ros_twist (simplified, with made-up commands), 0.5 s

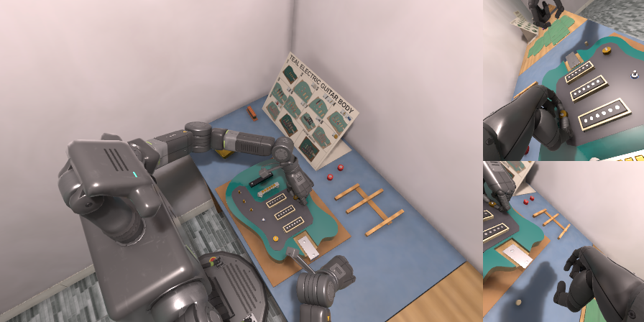R 380 -248 957, 0 0 -100, 100 8 0, 12, tips 18 28 106, 17 66 107, 7 44 74, -10 40 66, -21 39 60. L 473 34 871, 0 0 -100, -10 99 0, 4, tips 20 -33 106, 18 -59 108, 7 -45 63, -10 -42 56, -22 -41 51. Base. Camera 126 -319 1890, 21 50 -84, 86 -51 -9

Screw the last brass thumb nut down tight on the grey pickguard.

right_twist: {linear: {x: -0.002, y: 0.000, z: 0.001}, angular: {x: 0.00, y: 0.00, z: 0.00}}
right_gripper: {position: 0.012}
right_thumb: {thumb_x: 0.000, thumb_y: 0.000, thumb_z: 0.000}
right_index: {index_x: 0.000, index_y: 0.000, index_z: 0.000}
right_middle: {middle_x: 0.000, middle_y: 0.000, middle_z: 0.000}
right_ring: {ring_x: 0.000, ring_y: 0.000, ring_z: 0.000}
right_little: {little_x: 0.000, little_y: 0.000, little_z: 0.000}
left_twist: {linear: {x: -0.002, y: 0.000, z: 0.000}, angular: {x: -0.01, y: -0.01, z: -0.14}}
left_gripper: {position: 0.000}
left_thumb: {thumb_x: 0.001, thumb_y: -0.010, thumb_z: -0.006}
left_index: {index_x: 0.002, index_y: 0.010, index_z: -0.008}
left_middle: {middle_x: 0.000, middle_y: 0.000, middle_z: 0.000}
left_ring: {ring_x: 0.000, ring_y: -0.003, ring_z: -0.001}
left_little: {little_x: -0.001, little_y: -0.002, little_z: 0.000}
cmd_vel: {linear: {x: 0.000, y: 0.000}, angular: {z: 0.000}}
